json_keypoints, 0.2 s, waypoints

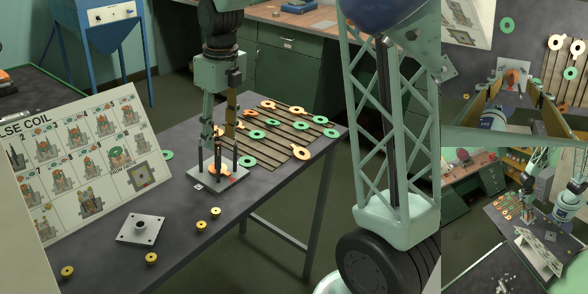R 535 -254 132, 1 0 -100, -19 -98 0, 75. Base. Camera 57 509 693, 44 -71 -55, -85 -53 0
{"arm": {"points": [533.7, -254.1, 252.1, 543.6, -207.8, 132.1, 525.4, -300.6, 132.0]}, "base": [0.0, 0.0, 0.000]}

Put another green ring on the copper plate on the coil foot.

{"arm": {"points": [534.4, -282.7, 286.1, 543.6, -236.1, 166.1, 525.4, -328.9, 166.0]}, "base": [-0.1, -0.1, 0.000]}
